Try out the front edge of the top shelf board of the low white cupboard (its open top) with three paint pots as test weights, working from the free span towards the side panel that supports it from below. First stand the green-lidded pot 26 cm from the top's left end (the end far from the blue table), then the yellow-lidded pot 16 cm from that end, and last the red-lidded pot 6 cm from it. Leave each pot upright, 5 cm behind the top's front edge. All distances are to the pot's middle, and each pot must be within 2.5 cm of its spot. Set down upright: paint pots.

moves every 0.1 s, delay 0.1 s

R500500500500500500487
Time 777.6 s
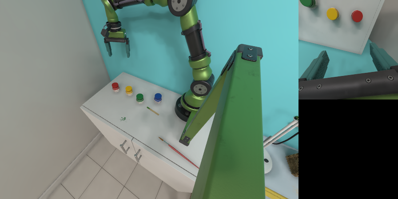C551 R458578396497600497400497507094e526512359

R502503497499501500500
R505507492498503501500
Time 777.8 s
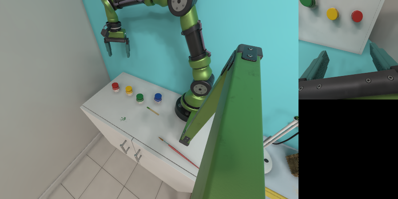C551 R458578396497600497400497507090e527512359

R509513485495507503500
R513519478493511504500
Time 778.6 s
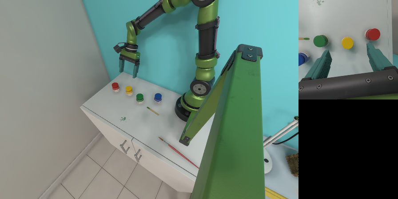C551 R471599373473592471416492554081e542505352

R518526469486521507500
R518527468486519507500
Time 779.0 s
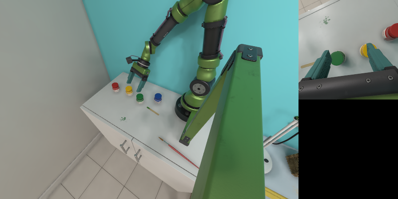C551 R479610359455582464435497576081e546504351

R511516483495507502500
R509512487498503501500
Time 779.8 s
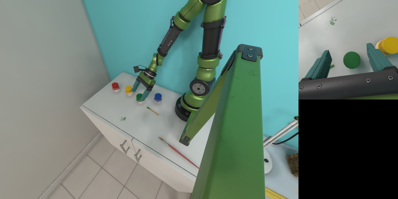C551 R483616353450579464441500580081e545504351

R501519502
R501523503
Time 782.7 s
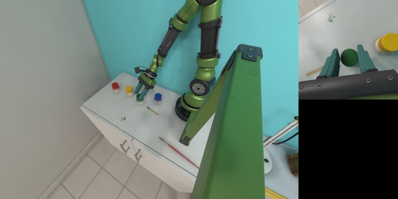C551 R484618355450579464441500580042e543505353

hold
hold
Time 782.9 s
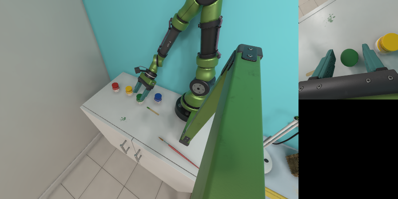C551 R484618355450579463441500580077e543505353

hold
hold
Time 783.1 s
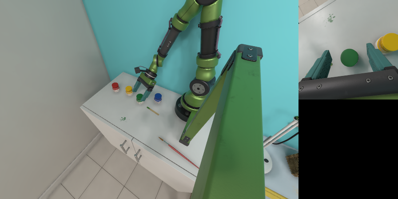C551 R484618355450579463441500580080e543505353

R500505500
R500513499
R501518499
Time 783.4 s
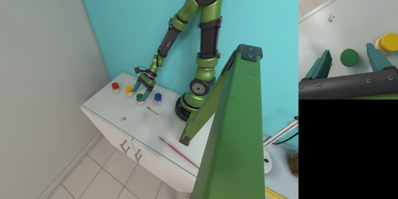C551 R484620355450579463441500580080e541506355

R501519500500500500485
R500515500
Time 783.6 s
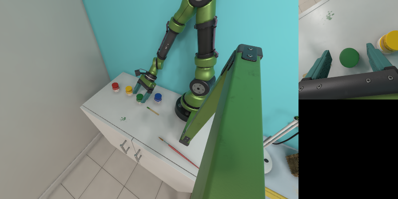C551 R484624354450579463440500580080e537508359

R500511500
R500506500
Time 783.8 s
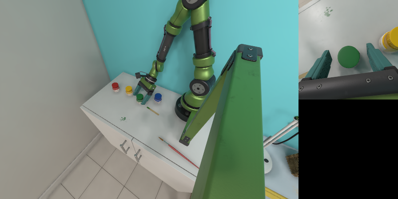C551 R484627354450579463440500580077e535509361

R500502500
hold
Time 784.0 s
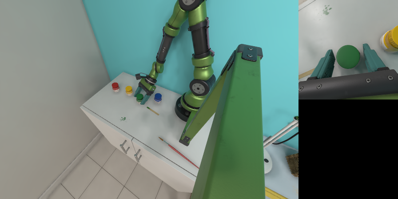C551 R484628354450579463440500580065e534509361

R500500500500500500460
R500500500500500500460
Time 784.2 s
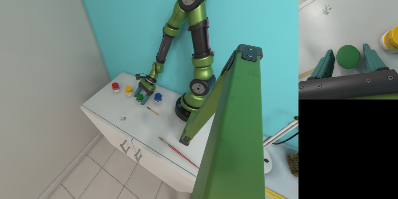C551 R484628354450579463440500580059e534509361

R500500500500500500460
R500500500500500500490
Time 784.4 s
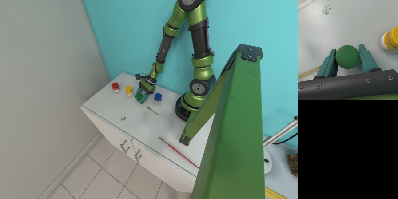C551 R484628354450579463440500580049e534509361

R500500500500500500490
R500495500500500500490
R500488500
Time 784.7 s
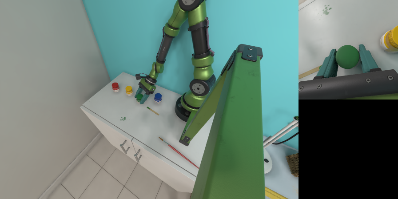C551 R484628354450579463440500580048e535509361

R500480500
R500475500
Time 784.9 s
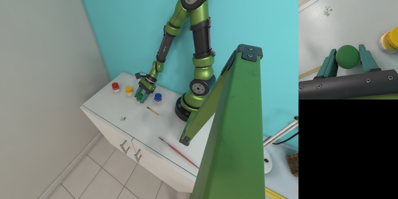C551 R484625354450579463440500580048e539507357

R500480500
hold
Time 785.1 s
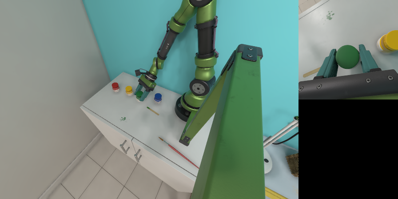C551 R484619354450579464441500580048e543505353

hold
R499500499
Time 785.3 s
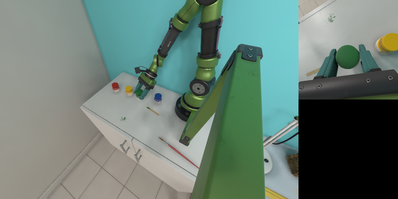C551 R484618354450579463440500580048e543505353

R494498494500501500500
R487496488500502500500
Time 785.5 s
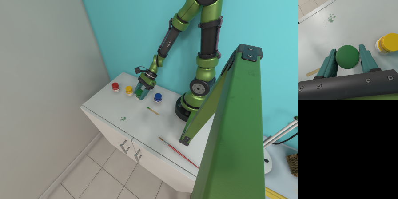C551 R484618354450579463441500581048e543505353

R480496481500503500500
R474496474500504500500
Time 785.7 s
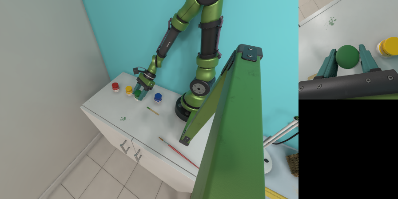C551 R480617351450579464442500582048e543505351

R470497470500505500500
R467499468500506500500
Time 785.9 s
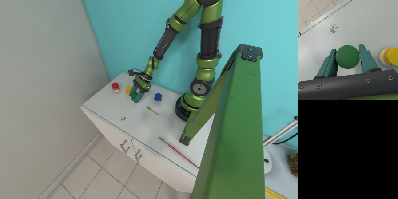C551 R474617344449579466445500583048e541505349

R466503467500506501500
R467507469500506501500
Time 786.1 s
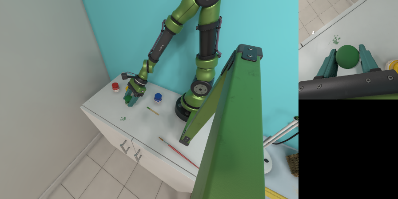C551 R467617337447579469449500586048e537506348

R473515474500504500500
R480521480500502500500
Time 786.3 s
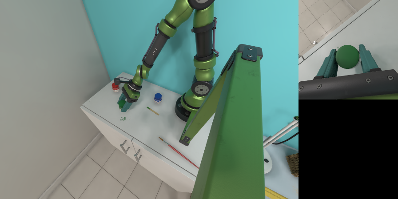C551 R460619330446579471452500588048e530508348

R488520489
R495516496
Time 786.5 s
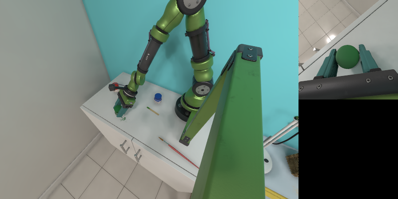C551 R456624326446579471453500588048e524511346

R499511499
R500506500500501500532
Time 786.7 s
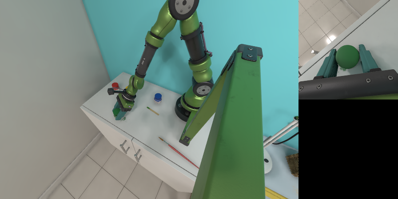C551 R455627326446579471453500588048e521512345

R500503501
R500501500500500500500
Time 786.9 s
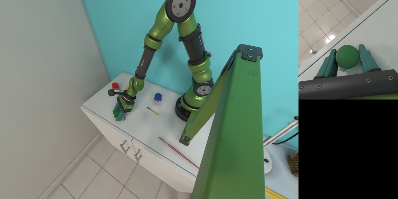C551 R455628326445579472454500589048e521513345

hold
hold
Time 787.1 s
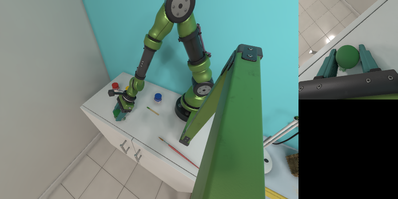C551 R455628326445579472454500589048e521513345

hold
hold
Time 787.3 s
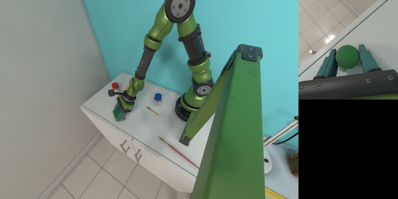C551 R455628326445579472454500589064e521513345

hold
hold
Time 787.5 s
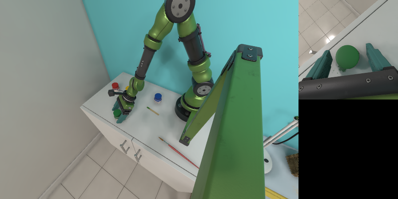C551 R455628326445579472454500589080e521513345

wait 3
R505495503
R511489507
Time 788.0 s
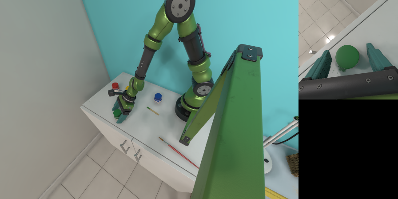C551 R455628326445579472454500589080e522512345

R516482513
R519478519500501501500
